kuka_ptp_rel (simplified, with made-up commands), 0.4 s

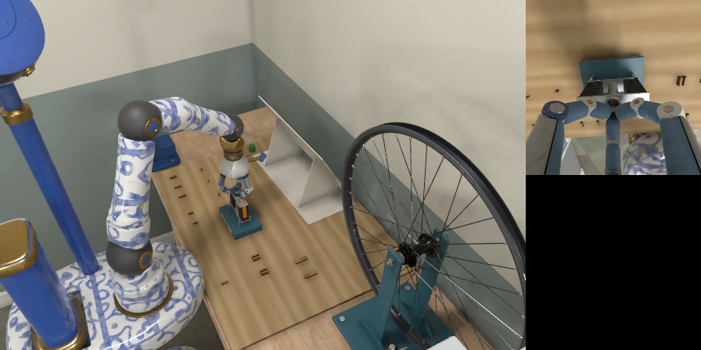R joints -37 18 -10 111 4 52 150, 423 193 147, -1 0 -100, -58 -82 1, 8, tips 0 -12 132, 10 6 132, -11 6 132. Torso joints 582. Base. Camera 87 -810 1140, 29 69 -66, 90 -43 -4

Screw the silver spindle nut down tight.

PTP_REL {A1 1.90, A2 -0.15, A3 2.24, A4 -0.14, A5 -0.96, A6 0.18, A7 -11.81}
GRIP(0.0)
SET_thumb({thumb_x 0.0, thumb_y -14.8, thumb_z 10.7})
SET_index({index_x 17.1, index_y 11.6, index_z 16.0})
SET_middle({middle_x -19.1, middle_y 10.3, middle_z 16.6})
